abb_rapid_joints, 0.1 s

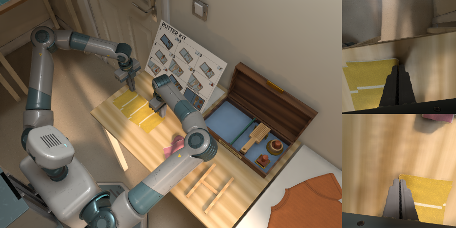R joints 113 14 -104 94 -67 78 -15, 581 21 24, 0 5 -100, -100 0 0, 1. L joints 126 42 -124 105 -64 74 -38, 581 250 24, 0 -5 -100, 100 0 0, 2. Torso joints 453. Base. Camera 98 -557 1259, 36 38 -85, 71 -71 -2
T_ROB_R: MoveAbsJ [112.9,13.7,-104.0,93.6,-67.3,77.9,-14.7], vmax, fine, tool0;
T_ROB_R: g_MoveTo 1.5;
T_ROB_L: MoveAbsJ [126.3,41.8,-124.4,105.4,-64.4,73.8,-38.1], vmax, fine, tool0;
T_ROB_L: g_MoveTo 2.1;
Set_torso [453.4];
Set_base [0.0,0.0,0.0];

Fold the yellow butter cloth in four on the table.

T_ROB_R: MoveAbsJ [112.6,13.6,-104.3,93.2,-68.0,77.6,-15.0], vmax, fine, tool0;
T_ROB_R: g_MoveTo 0.0;
T_ROB_L: MoveAbsJ [125.9,41.7,-124.4,105.0,-65.0,73.4,-38.2], vmax, fine, tool0;
T_ROB_L: g_MoveTo 4.6;
Set_base [0.1,-0.2,0.0];
